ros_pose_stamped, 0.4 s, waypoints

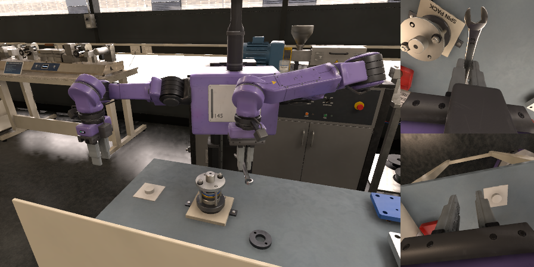R 403 -417 171, 0 0 -100, -97 25 0, 30. L 418 15 165, 1 -2 -100, -10 99 -2, 13. Base. Camera 1064 -57 557, -91 -7 -41, -7 100 -2
right_pose: {position: {x: 0.4025, y: -0.4175, z: 0.1709}, orientation: {x: -0.612, y: 0.791, z: 0.001, w: 0.000}}
right_gripper: {position: 0.0302}
left_pose: {position: {x: 0.4179, y: 0.0149, z: 0.1655}, orientation: {x: -0.050, y: 0.999, z: -0.010, w: 0.005}}
left_gripper: {position: 0.0126}
base: {forward: 0.0000, left: 0.0000, turn_left: 0.000}

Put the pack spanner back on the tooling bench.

right_pose: {position: {x: 0.4021, y: -0.4176, z: 0.1710}, orientation: {x: -0.612, y: 0.791, z: 0.000, w: 0.000}}
left_pose: {position: {x: 0.3372, y: 0.0792, z: 0.1344}, orientation: {x: 0.034, y: 0.999, z: -0.006, w: -0.001}}
left_gripper: {position: 0.0000}
